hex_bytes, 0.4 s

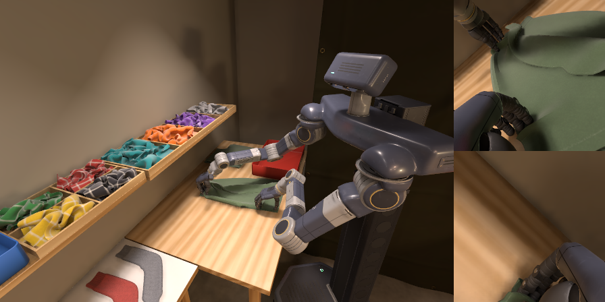R -175 780 1032, 0 100 0, -96 0 28, 3, tips 15 34 124, 21 52 126, 5 52 127, -13 48 122, -27 49 109. L 158 782 900, -4 100 2, 90 4 -43, 62, tips 15 -8 125, 21 -86 125, 4 -86 125, -12 -86 121, -27 -88 109. Base. Camera 801, -3 46 89, 100 6 0

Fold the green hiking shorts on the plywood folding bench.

800800800800800800FFF8008008008008008008008008008008008008008008008007E68258008008006A68007BD8077F98408088038497FF7FF84180180984A7F7800800800
